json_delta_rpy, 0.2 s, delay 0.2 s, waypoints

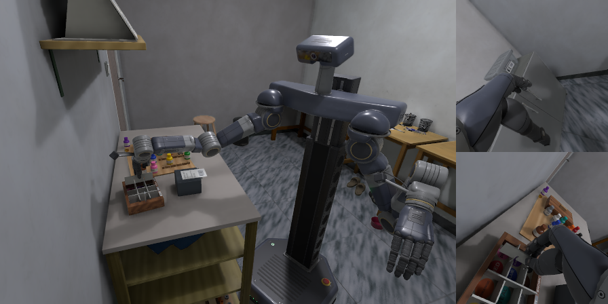R 596 -505 94, -1 -10 -100, -31 -95 9, 0, tips 15 42 124, 24 52 126, 6 53 125, -10 43 56, -22 42 51. L 341 419 172, 20 4 -98, -96 -17 -20, 96, tips 15 12 123, 21 -106 124, 4 -106 125, -13 -107 122, -28 -104 102. Base. Camera 975 439 680, -63 -64 -44, -72 69 3

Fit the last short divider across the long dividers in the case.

{"right": {"position": {"x": -0.2, "y": 0.6, "z": -15.3}, "rotation": {"roll": -0.7, "pitch": 0.5, "yaw": -1.2}, "thumb": {"thumb_x": 7.0, "thumb_y": 41.3, "thumb_z": -26.0}, "index": {"index_x": -7.0, "index_y": -22.4, "index_z": -11.8}, "middle": {"middle_x": -2.0, "middle_y": -19.5, "middle_z": -12.1}, "ring": {"ring_x": -0.1, "ring_y": 0.2, "ring_z": -0.4}, "little": {"little_x": 0.4, "little_y": 0.0, "little_z": 0.0}}, "left": {"position": {"x": -0.2, "y": 0.4, "z": -0.1}}, "base": {"forward": -0.4, "left": -0.7, "turn_left": 0.0}}
